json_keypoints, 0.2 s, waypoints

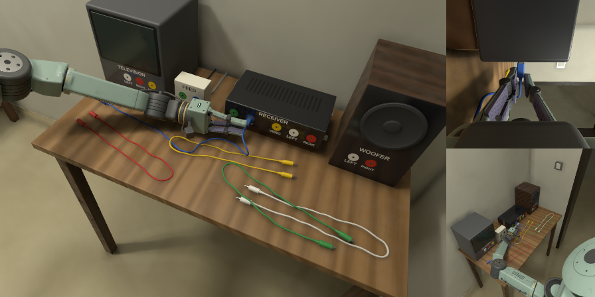R 780 -513 840, 8 -100 -1, 0 -1 100, 12. Base. Camera 164 -636 1447, 64 17 -75, 33 -94 6
{"arm": {"points": [771.0, -393.1, 840.9, 780.4, -512.5, 823.7, 780.4, -512.9, 855.5]}, "base": [0.0, 0.0, 0.000]}

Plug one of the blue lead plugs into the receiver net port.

{"arm": {"points": [774.1, -394.2, 841.1, 784.2, -513.7, 829.7, 784.2, -513.9, 849.7]}, "base": [0.2, -0.2, 0.000]}
